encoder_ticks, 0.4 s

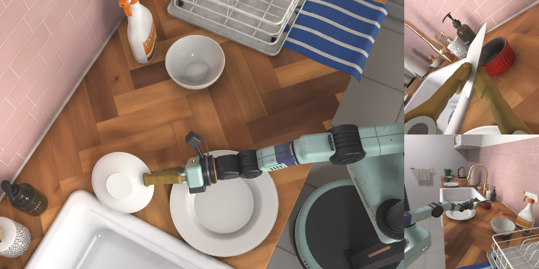R joints -78 81 34 1 -19 -124, 190 627 991, 21 97 -10, 51 -20 -83, 2. Torso joints 704. Camera -140 561 1992, 36 -7 -93, -30 -95 -5
1157,2964,2435,2058,1834,640,2,704

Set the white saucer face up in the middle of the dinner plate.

1184,2897,2580,2059,1772,643,0,704
